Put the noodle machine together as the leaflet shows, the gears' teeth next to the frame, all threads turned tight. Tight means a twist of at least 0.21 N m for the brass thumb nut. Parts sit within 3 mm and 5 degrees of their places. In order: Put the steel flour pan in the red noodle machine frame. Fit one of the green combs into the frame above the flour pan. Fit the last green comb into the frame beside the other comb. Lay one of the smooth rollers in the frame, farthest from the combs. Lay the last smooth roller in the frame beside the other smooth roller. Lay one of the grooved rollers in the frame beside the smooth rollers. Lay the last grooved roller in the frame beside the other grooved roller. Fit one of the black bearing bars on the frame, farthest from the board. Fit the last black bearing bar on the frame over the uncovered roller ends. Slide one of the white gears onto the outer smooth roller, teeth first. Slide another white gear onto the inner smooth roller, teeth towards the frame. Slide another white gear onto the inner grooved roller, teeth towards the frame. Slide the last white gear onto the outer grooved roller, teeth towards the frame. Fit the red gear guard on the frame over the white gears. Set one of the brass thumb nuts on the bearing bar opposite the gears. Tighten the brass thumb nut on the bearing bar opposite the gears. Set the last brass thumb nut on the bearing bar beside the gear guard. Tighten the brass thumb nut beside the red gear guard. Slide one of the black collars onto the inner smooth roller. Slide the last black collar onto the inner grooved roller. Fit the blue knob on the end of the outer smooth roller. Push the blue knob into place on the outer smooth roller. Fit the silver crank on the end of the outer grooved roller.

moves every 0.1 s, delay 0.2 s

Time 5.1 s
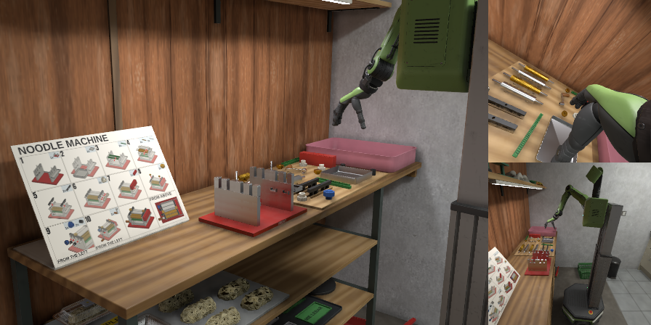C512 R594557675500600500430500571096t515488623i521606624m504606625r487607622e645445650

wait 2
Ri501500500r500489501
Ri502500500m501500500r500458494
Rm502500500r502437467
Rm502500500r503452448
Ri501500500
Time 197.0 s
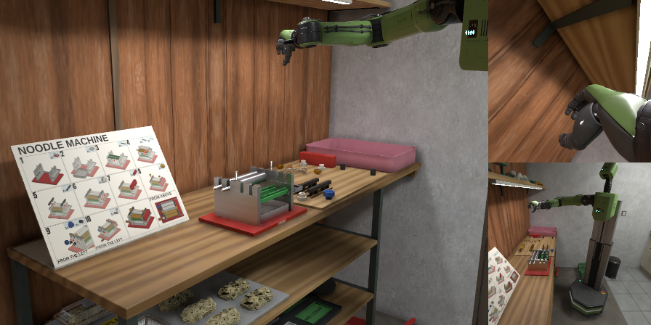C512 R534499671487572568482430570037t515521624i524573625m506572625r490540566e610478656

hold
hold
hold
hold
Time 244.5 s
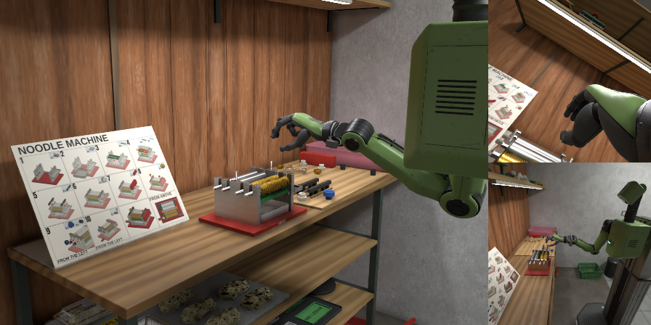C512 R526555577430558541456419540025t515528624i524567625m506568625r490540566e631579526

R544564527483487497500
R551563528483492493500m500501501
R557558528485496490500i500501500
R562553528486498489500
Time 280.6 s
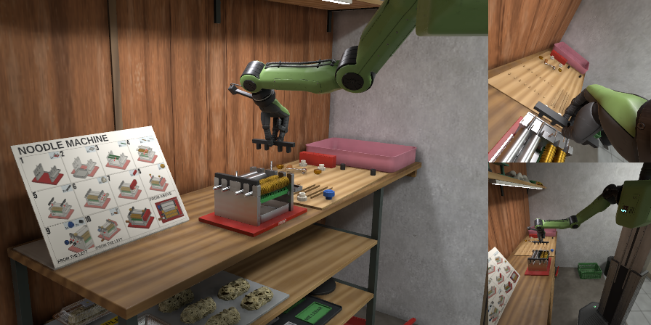C512 R522561604503600498564500577008t515534624i524557625m506557625r490543555e569506547

hold
hold
hold
hold
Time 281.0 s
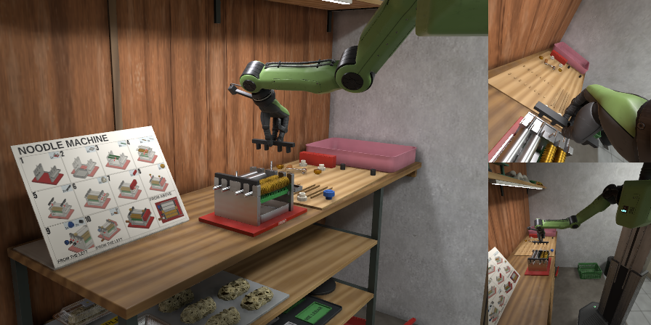C512 R522561604503600498564500577008t515534624i524557625m506557625r490543555e569506547

hold
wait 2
R499511499499500501500
R498523499499500503500
R497527498499499503500
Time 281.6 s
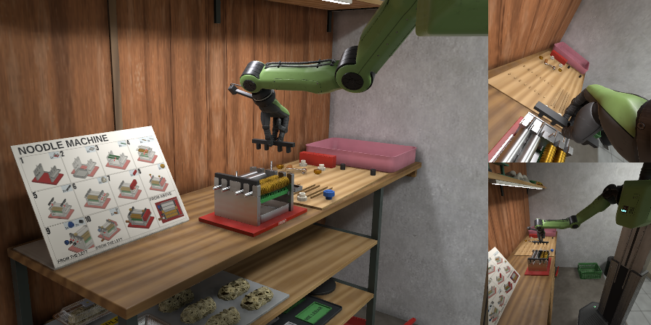C512 R522561604503600498564500577008t515534624i524557625m506557625r490543555e569506547

R498521498499499503500
R499512498
hold
R500500500
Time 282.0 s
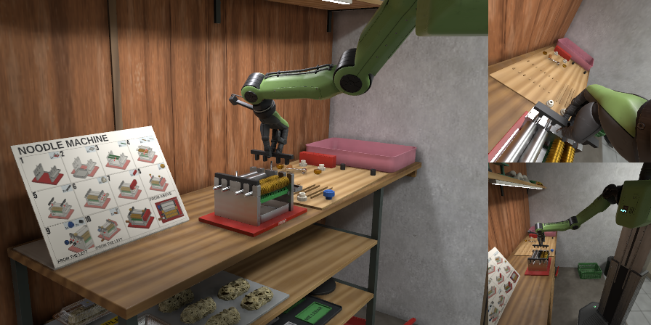C512 R521570604499600496563503578008t515534624i524557625m506557625r490543555e567507545

hold
hold
Ri499493498
hold
hold
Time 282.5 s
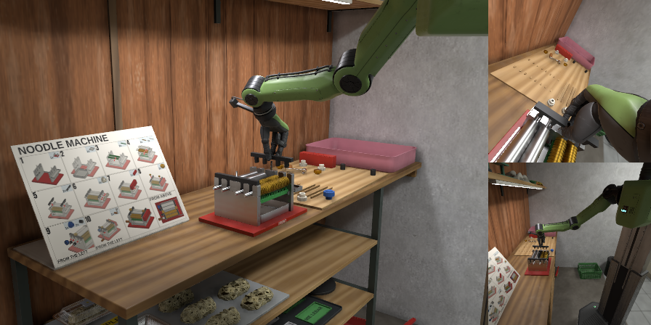C512 R521571604498600496563504578008t515534624i524557625m506557625r490543555e567508545

R500501500
R500503500
R500505500500500501500
R500505500
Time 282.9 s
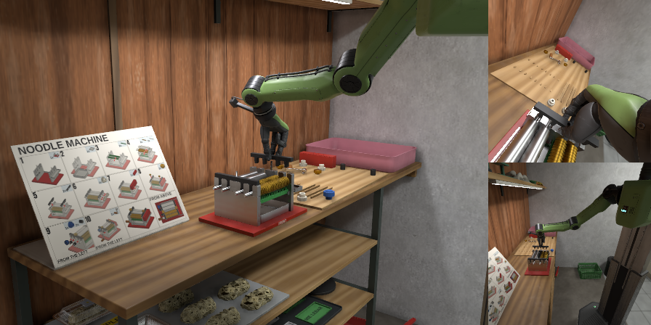C512 R521572604498600496563504578008t515534624i524557626m506557625r490543555e567508545

R501506499
R500505499
R500506500499500501500
R499506500
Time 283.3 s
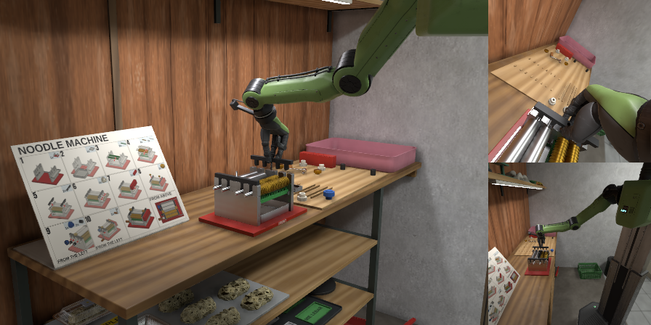C512 R521573604498600496563504578008t515534624i524557626m506557625r490543555e567508544

R500505500
R500505500
R500506499
R500506500499500501500
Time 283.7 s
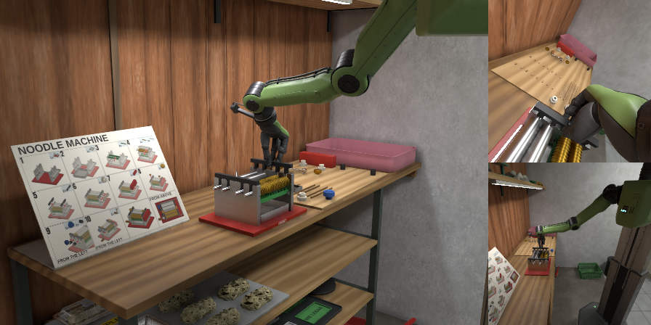C512 R521576604497600495563506578008t515534624i525557626m506557625r490543555e566508544

R500505500
R500505500
R500504499
hold
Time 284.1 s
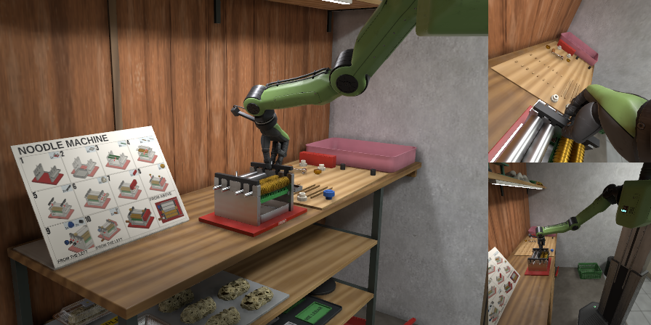C512 R521579604496600494563507577008t515534624i525557626m506557625r490543555e564508544

hold
hold
hold
hold
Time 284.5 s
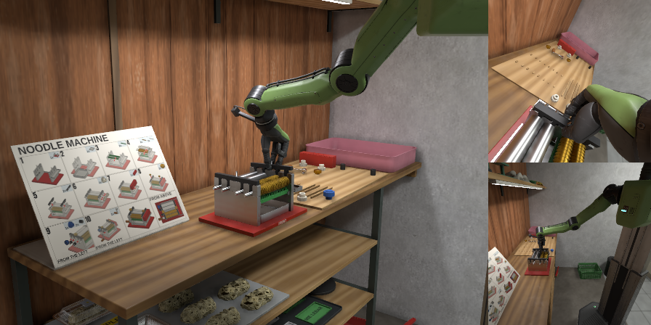C512 R521579604495600494563507577008t515534624i524557626m506557625r490543555e564508543

R500501499
R500500499t501515495i498492497m500493497
R500498499
R500496499500500500500
hold
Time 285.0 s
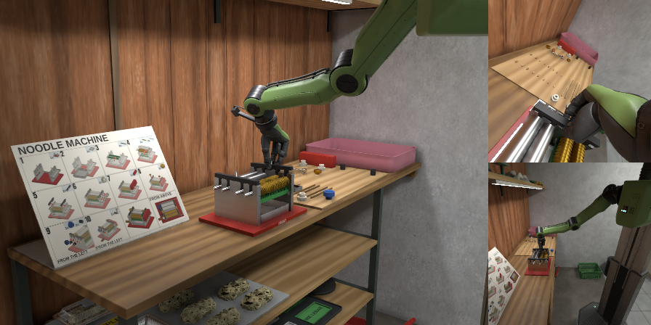C512 R521579604496600494563507577008t515534624i524557626m506557625r490543555e564508543

R500498500500500500500
hold
hold
hold
hold
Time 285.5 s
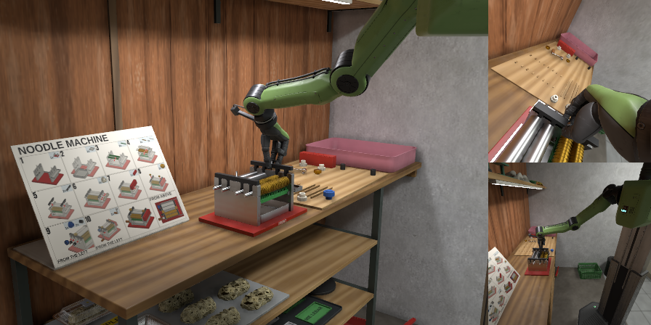C512 R521578604496600495563506577008t515534624i524557626m507557625r490543555e565508544

R500498499501500500500
R500497499
R500497499501499500500
R500499499
R500502499
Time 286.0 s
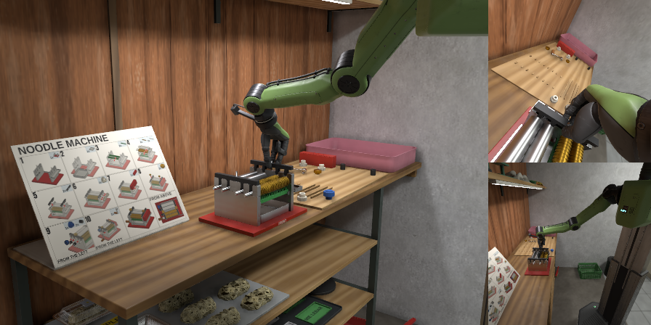C512 R521577604496600495563506578008t515534624i524557626m507557625r490543555e566508544

R500503500500500501500
R500504500
R500505500
R500505499
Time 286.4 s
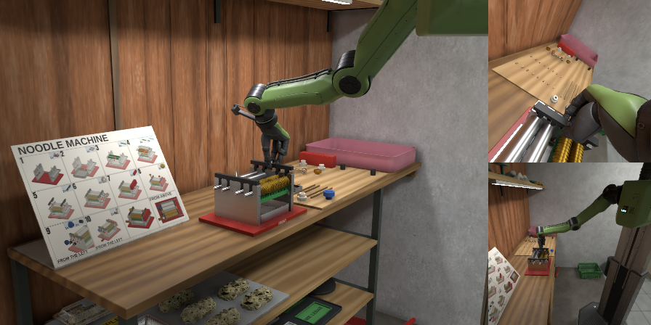C512 R521578604496600496562506578008t515534624i524557625m507557625r490543555e566508544

R500505499
R500505500499500500500
R499501501500500500500
R499500500
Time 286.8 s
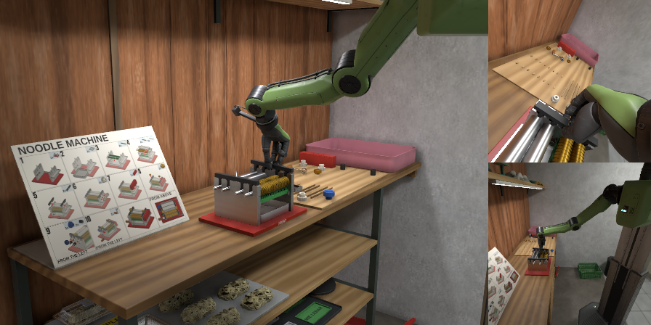C512 R521579604495600496562506578008t515534624i524557625m507557625r490543555e566508543

hold
hold
hold
Rt503515495
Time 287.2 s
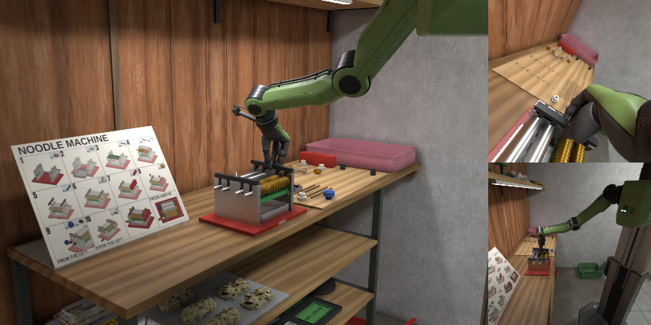C512 R521579604495600496562506578008t514534624i524557625m507557625r490543555e566508543

R499500500
R499497500
R499495500
R499496500500500500500
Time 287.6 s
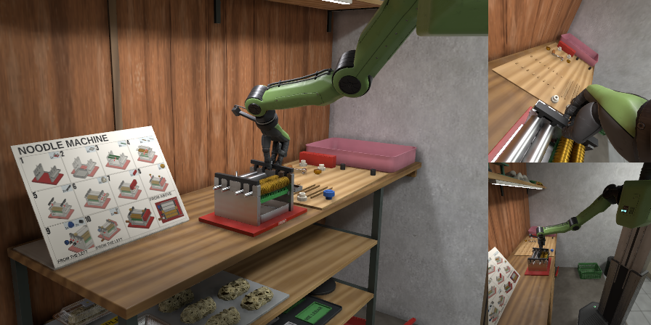C512 R521578604495600496562506578008t515534624i524557625m507557625r490543555e566508543

R500498500500500500500
hold
hold
hold
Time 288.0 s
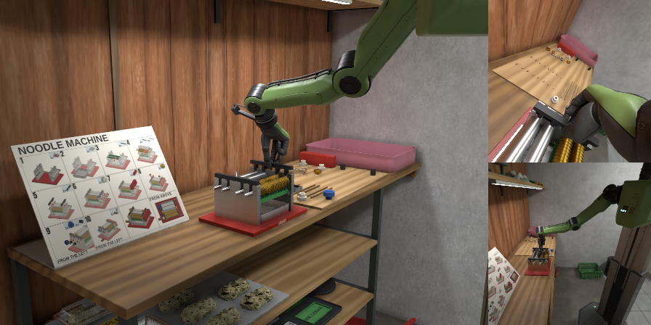C512 R521577604495600496562506578008t515534624i524557625m507557625r490543555e566508544

hold
R500499500500501500500
hold
R500501500500501501500
R500503500
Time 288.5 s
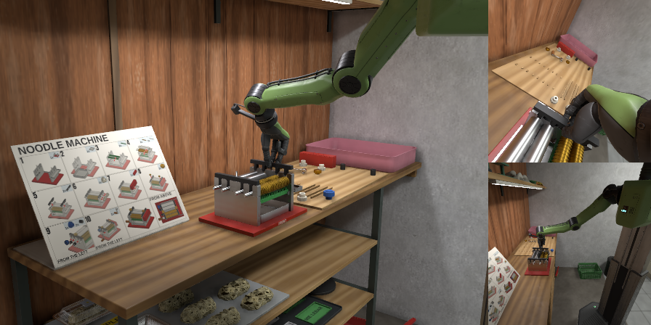C512 R521577604495600496563506577008t515534624i524557625m507557625r490543555e566508544

R500505500
R500505500
R500505500
R500504500
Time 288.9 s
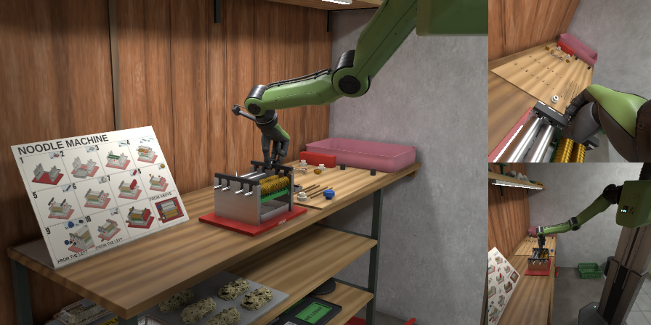C512 R521578604495600496563506577008t515534624i524557625m507557625r490543555e566508544

R500503499500500500500
hold
R500500500500500500500
hold
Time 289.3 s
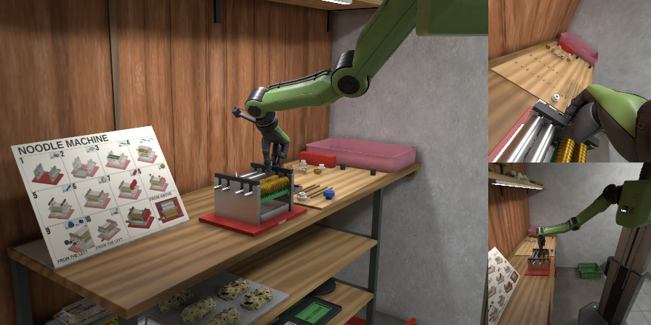C512 R521580604494600496563507577008t515534624i524557625m507557625r490543555e565508543

hold
Rt502514496i498494498
Rt501506498i499497499m499497498
Rt500499500i501500500m500501500
Rt500498500i501502500m500502500
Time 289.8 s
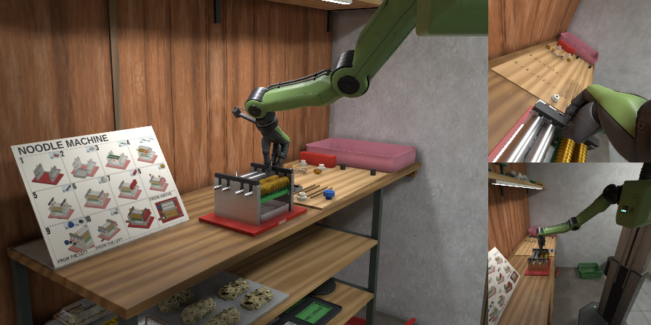C512 R521580604494600496563507577008t515534624i524557626m507557625r490543555e565508543

Rt500498500i500503500m500503500
Rt500497500i500504500m500504500
Rt500497500i500505500m500505500r500499503
Rt500499500i500504500r500497506
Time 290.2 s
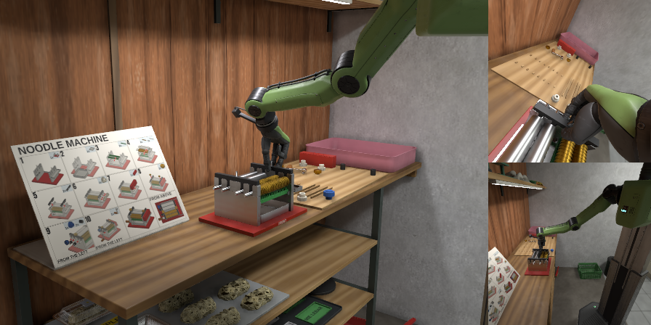C512 R521580604494600496563507577014t515531625i524560626m506560625r490543555e565508543

Ri499502500r500498508
hold
Rr500500504
hold
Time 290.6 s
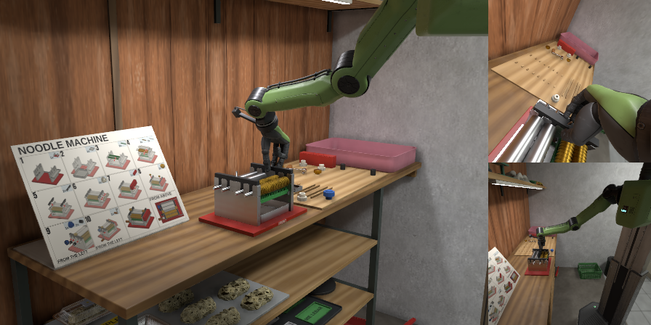C512 R521580604494600496563507577020t515529625i524564626m507564625r490540561e565508543

Rr500500502
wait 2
R500490500501500499500
R501480500502500498500
R501473500502501497500
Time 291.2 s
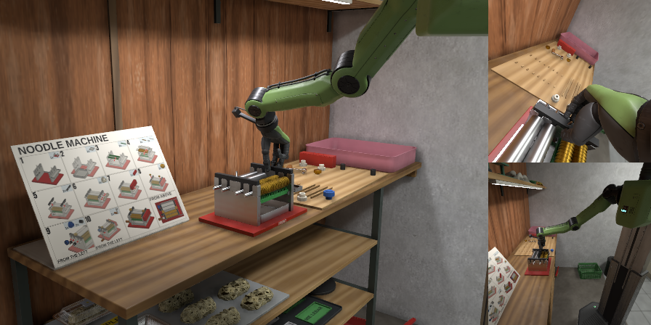C512 R521580604494600496563507577020t515529625i524564626m507564625r490541566e565508543

R501471500502501497500
R500474500
R500481500501500498500
R500489500
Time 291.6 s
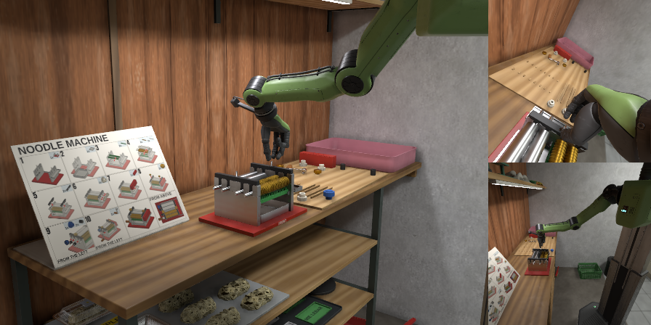C512 R522570604497600499564502577020t515529625i524564626m507564625r490541566e568508545

hold
hold
hold
Rt500499500i500502500m500499500
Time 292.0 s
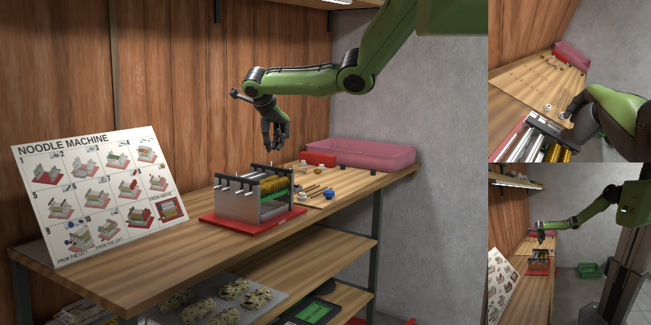C512 R522565604499600500564501577020t515529625i524564626m507564625r490541566e569507546

Rt500490501i499512502m499493496
Rt500476502i497527502m499480476
Rt500466500i495534499m499480459
Rt500469497i494527496m501490461
Ri494514496m501499480
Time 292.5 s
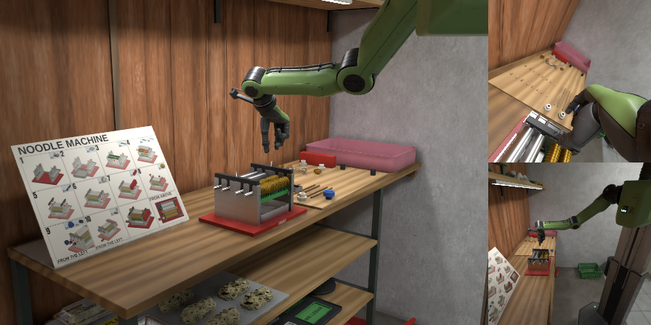C512 R522565604499600500564501577039t515512627i522585628m505548608r490541566e569507546

Rm501499493
Rm500500495
Rm500501496
B500500502
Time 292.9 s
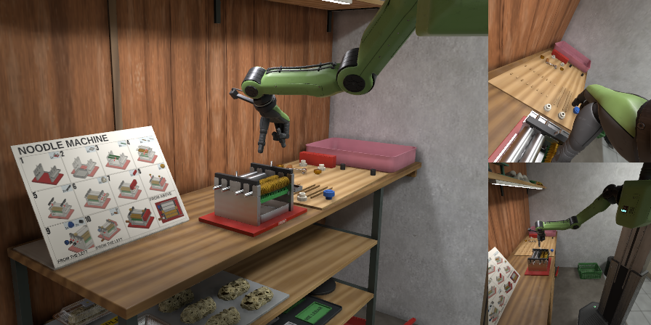C512 R522565604499600500564501577071t515488623i515605624m506542578r490541566e569507546

B499500507
B497500516
B495500525
R500499499 B494500533
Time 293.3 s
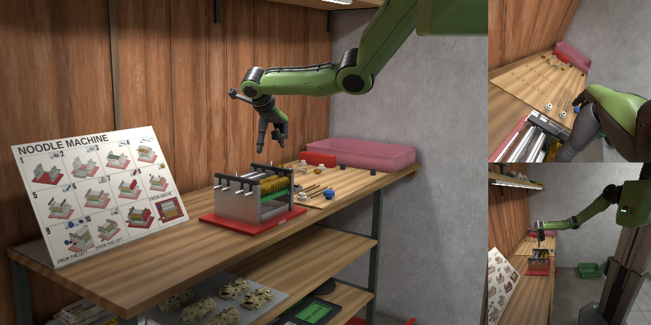C512 R521565604499600500564501577072t515488623i515605624m506544574r490541566e569507546

R500499498 B493500541
B492500549
B491499556
B490499561
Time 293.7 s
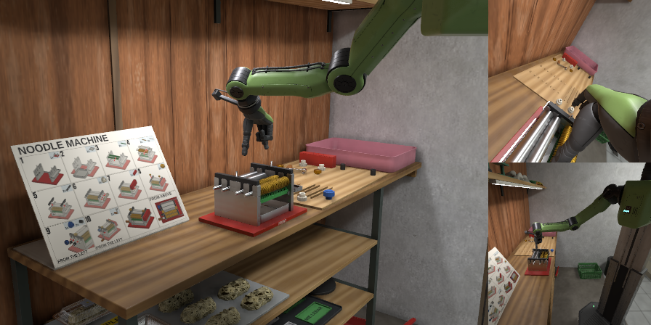C512 R507565593499600500555501584072t515488623i515605624m506544574r490541566e562507542

R500499499 B489499566
B488499571
B487499576
B486499580
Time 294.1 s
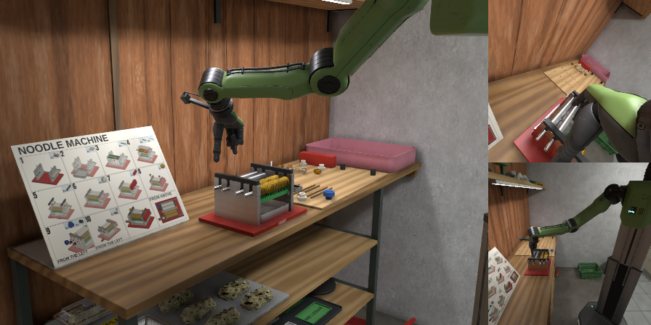C512 R488565576499600500541501591072t515488623i515605624m506544574r490541566e550507533

R499500499 B486499583
B486499584
B485499585
B485499585
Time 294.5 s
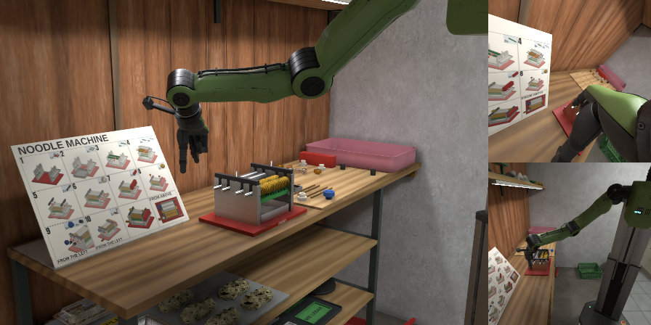C512 R464565541499600499516501599072t515488623i515605624m506544574r490541566e536507518

B486499584
B486499582
R500500500 B486499580
B487499577
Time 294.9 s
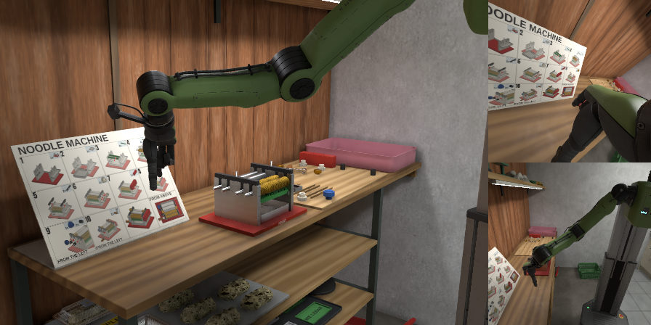C512 R451565503500600499491501600072t515488623i515605624m506544574r490541566e526507499

B488499573
B489499568
B489499562
B490499555
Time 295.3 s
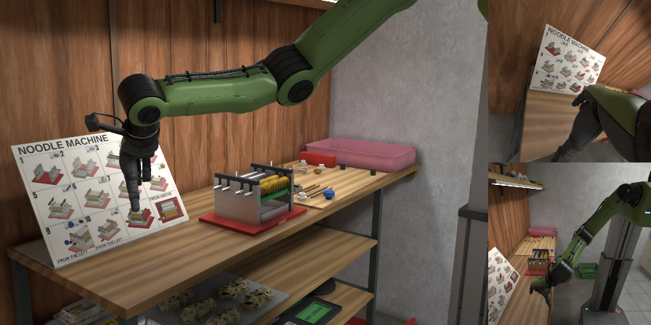C512 R447565468500600499469501595072t515488623i515605624m506544574r490541566e521507480

R500500501 B492499549
B493499541
R499500500 B494499533
B496499526
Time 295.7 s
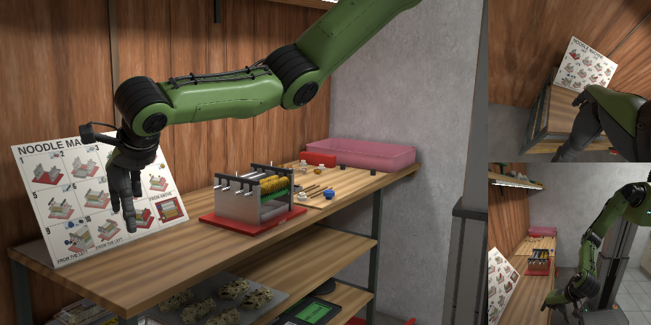C512 R449564443500600499454501589072t515488623i515605624m506544574r490541566e521507465

B498499518
R500500501 B499499509
B495499506
B486499514
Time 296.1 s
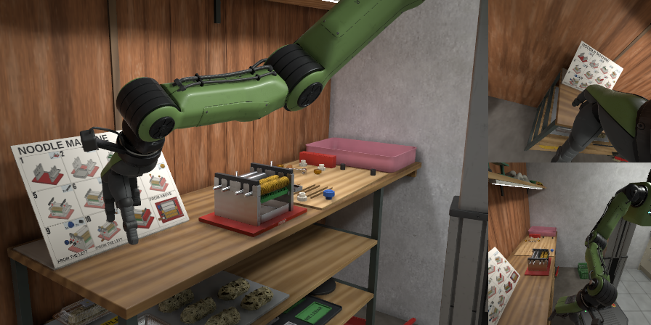C512 R451564432500600499448501585072t515488623i515605624m506544574r490541566e521507458

B472499527
R502498501 B459498538
R503497502 B448498547
B441497555
